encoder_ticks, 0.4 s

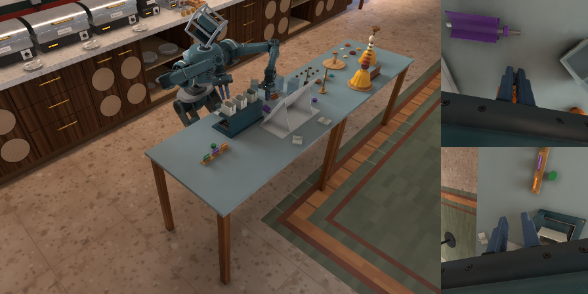R joints 128 53 -96 114 -89 100 130, 450 -253 309, 46 -19 -87, -86 -34 -37, 22. L joints 94 56 -102 117 88 -81 -49, 399 226 45, 0 -1 -100, -94 33 0, 6. Torso joints 295. Base. Camera 1575 -1440 1362, -53 53 -66, 72 69 -2
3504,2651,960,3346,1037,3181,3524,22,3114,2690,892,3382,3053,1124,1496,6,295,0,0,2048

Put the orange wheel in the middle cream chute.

3504,2651,960,3345,1037,3181,3524,22,3237,2671,977,3376,3200,994,1368,0,294,0,0,2048
